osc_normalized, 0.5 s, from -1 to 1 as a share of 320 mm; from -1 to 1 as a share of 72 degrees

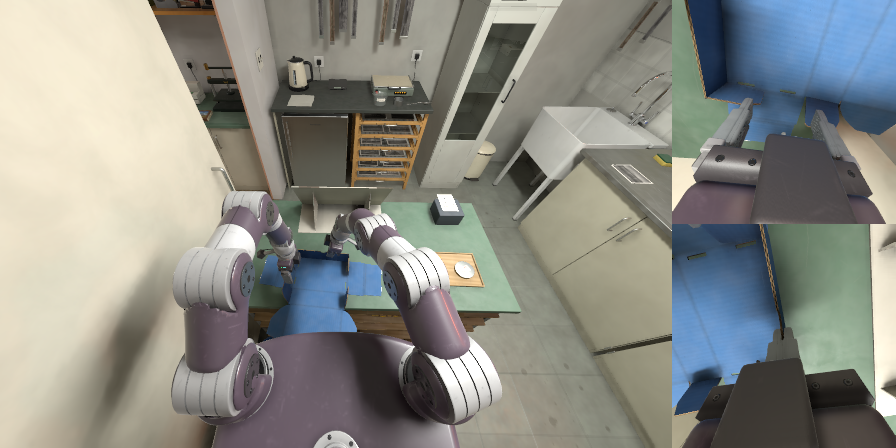R 538 24 930, 3 26 -97, 99 -10 1, 3. L 448 176 954, -1 0 -100, -100 10 1, 85. Base. Head 0 52. Camera 19 1 1793, 62 0 -79, 0 -100 0

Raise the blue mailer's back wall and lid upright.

[0.000, 0.000, 0.000, 0.000, 0.000, 0.000, 1.00, 0.095, -0.009, -0.021, 0.000, 0.000, 0.000, -0.74, 0.000, 0.000, 0.000, 0.000, 0.000]
